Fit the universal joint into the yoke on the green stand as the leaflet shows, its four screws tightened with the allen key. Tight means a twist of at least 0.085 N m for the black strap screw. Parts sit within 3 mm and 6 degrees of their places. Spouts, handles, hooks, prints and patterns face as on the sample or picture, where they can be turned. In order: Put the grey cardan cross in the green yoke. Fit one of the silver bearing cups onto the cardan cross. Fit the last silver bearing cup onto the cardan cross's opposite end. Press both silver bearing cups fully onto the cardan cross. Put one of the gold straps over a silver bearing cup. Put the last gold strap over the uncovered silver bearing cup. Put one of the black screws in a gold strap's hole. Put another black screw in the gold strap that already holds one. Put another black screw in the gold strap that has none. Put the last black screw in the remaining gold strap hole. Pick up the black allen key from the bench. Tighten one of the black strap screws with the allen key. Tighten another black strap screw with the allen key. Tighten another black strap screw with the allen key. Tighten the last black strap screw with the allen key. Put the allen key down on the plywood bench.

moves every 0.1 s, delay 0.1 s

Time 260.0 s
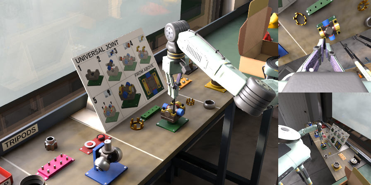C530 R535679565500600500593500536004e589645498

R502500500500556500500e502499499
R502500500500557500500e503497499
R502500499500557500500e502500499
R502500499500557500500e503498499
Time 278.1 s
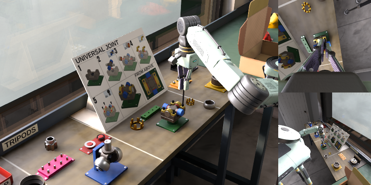C530 R547678578500600500551500414004e585645501

R500500498500557501500e501502499
R499500498500557500500e503499498
R499500498500556500500e499503499
R499500498500555501500e499503499
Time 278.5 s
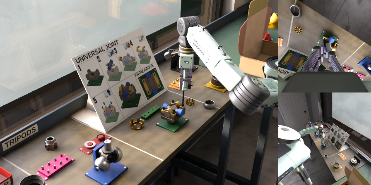C530 R547678578501600500475500403004e586645501

R499500498500547501500e498506499
R499500499500534500500
R499497500500515500500
R500495500500496500500e502494501
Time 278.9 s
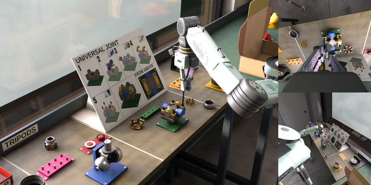C530 R547679577500600500425500434004e585648501

R501495501500477501500e510482500
R501498501500463501500e514478500
R501500502500452500500
R500500502500447500500
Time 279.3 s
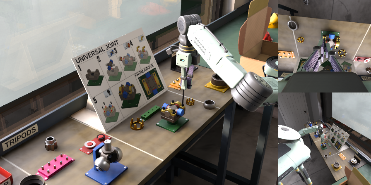C530 R547677577499600500454500411004e587642501

R500500502500444500500e509485502
R500500501501444500500e507489502
R500500502501444500500e502496501
R500500502500444500500e498500501
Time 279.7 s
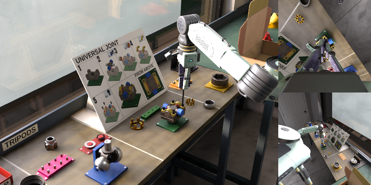C530 R547677578500600500530500404004e591636502

R499500502500443500500e497501502
R498500501500443500500e498500501
R498499501500443500500e497502501
R498500501500444500500e499499501
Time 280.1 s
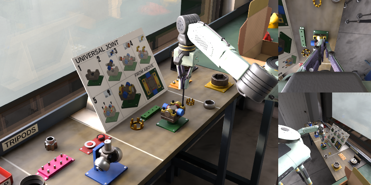C530 R546677579500600500589500455004e591636502

R498500500500444500500e501498501
R498500500500443500500e499500500
R498500500500444500500e497504499
R498500499500444500500e501499500
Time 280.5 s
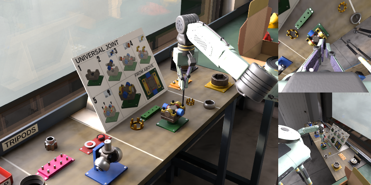C530 R546677579500600500595500531004e590636503

R499500498500443500500e502499499
R499499498500443500500e500502499
R499500499500444500500e499503499
R499500499500443500500e501501499
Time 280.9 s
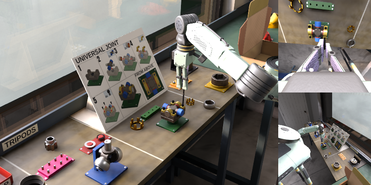C530 R545677578500600500544500590004e590636503

R500500498500444500500e502499498
R500500498500444500500e503499498
R501500498500443500500e502500498
R501500498500443500500e502501499
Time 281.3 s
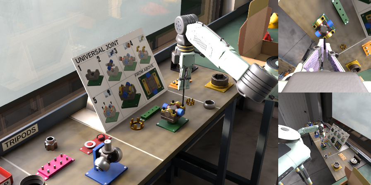C530 R545677577500600500468500595004e591636502

R501499498500443500500e503500498
R501500499500446500500e501501499
R501500500500457500500
R501501500500471500500
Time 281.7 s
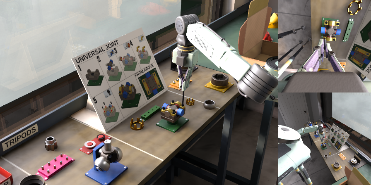C530 R545677577500600500411500545004e591636502

R501503499500484500500
R500505499
hold
R500502500
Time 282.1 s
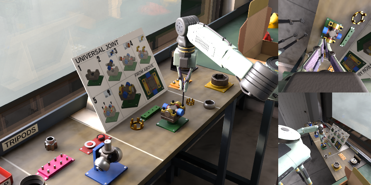C530 R546678577500600500404500527004e593634502

hold
hold
R499500500500518501500
R499500501500536501500
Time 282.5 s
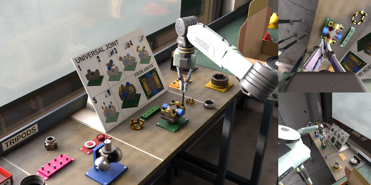C530 R546679577500600500404500528004e593634502

R498500501500548500500
R498500501500553500500e481526500
R498500501500556500500e490513501
R499500502500556500500e495505501
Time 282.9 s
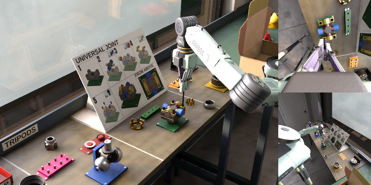C530 R545678577500600500445500583004e586644501

R500500502500556500500e497501502
R500501502500557500500e498500501
R500501502500556500500e500498501
R501500502500555500500e500498501
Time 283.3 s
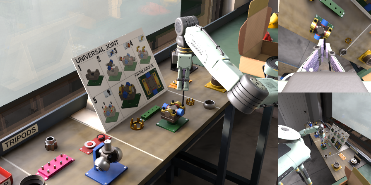C530 R545679578500600500520500598004e585645502

R501500502499557500500e500498501
R502500501499558500500e497503501
R502500501500557500500e500500500
R502500500500557500500e499503499
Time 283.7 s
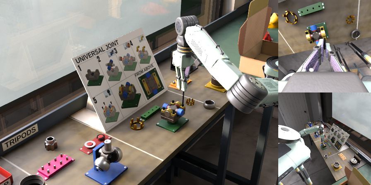C530 R545679579500600500584500554004e584645502

R502500500500557500500e500501500
R502500500499558500500e502497500
R502500499499557500500e501498500
R502500499499556500500e501499499
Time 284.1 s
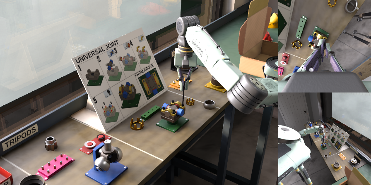C530 R546679579500600500598500478004e585645502

R501500498500557500500e503498499
R501500498500556500500e502500499
R501500498499556500500e501501498
R501500498499557501500e502497500
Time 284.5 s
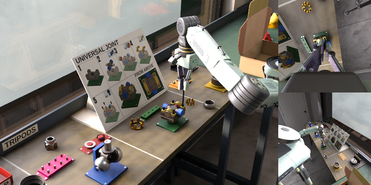C530 R547679578500600501553500415004e585645501

R500500498499557500500e501500499
R499500498500556500500e500502499
R499500498500557500500e503497499
R499500498500555500500e500503498
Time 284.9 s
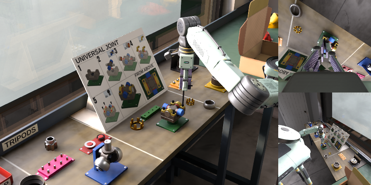C530 R547679578501600500475500403004e585646501

R499500498500546501500
R499500499500535500500e490516501
R499497500500515500500
R500495500500496501500
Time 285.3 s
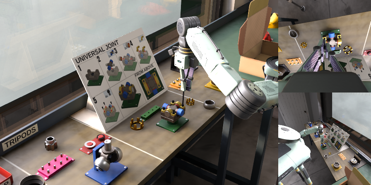C530 R547679577501600500426500433004e584649501

R501495501500476501500e508485500
R501498501500462500500e513479500
R501499501500452500500
R500500501500447500500
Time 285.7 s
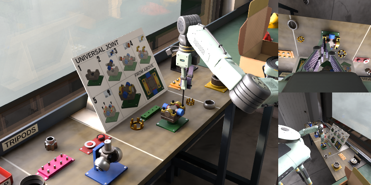C530 R547677577500600500456500410004e586644501

R500500502500444500500
R500500502501444500500e508486502
R500500502501445500500e502496501
R500500502501444500500e499500501
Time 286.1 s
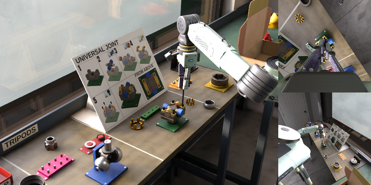C530 R547677578500600500531500405004e591636502

R499500502500443500500e498500502
R498500502500443500500e498498502
R498500501500445500500e499498502
R498500500500443500500e499499501
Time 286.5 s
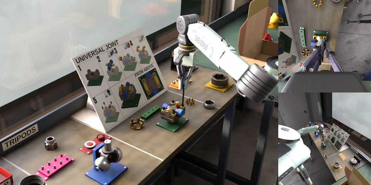C530 R546677579500600500590500456004e591636502

R498500500500445500500e497503501
R498500500500444500500e500499501
R498500500500444500500e501498501
R498499499500443500500e499501500
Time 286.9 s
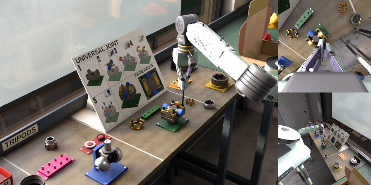C530 R545677579500600500595500533004e590636503

R498500499500444500500e497505498
R499500498500444500500e501499499
R500500498500444500500e502499499
R500499498500444500500e501501499
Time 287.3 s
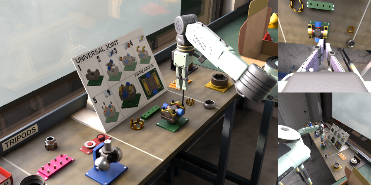C530 R545677578500600500543500590004e590636503

R500500498500444500500e503499499
R500500498500443500500e502499499
R501500498500444500500e501502498
R501500499500443500500e502499499
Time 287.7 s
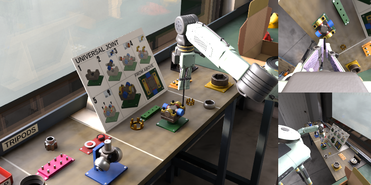C530 R545677577500600500465500594004e591636502

R501500499500444500500e504497499
R501500499500445500500e502499499
R501500499500457501500
R501501499500470500500e501501499
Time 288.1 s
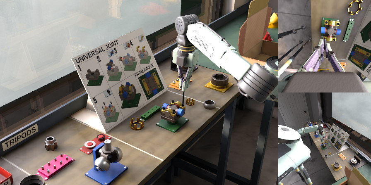C530 R545677577500600500410500544004e592635502

R501503500500485500500e496508498
R500505500e492514497
R499504500500499500500
R500502500
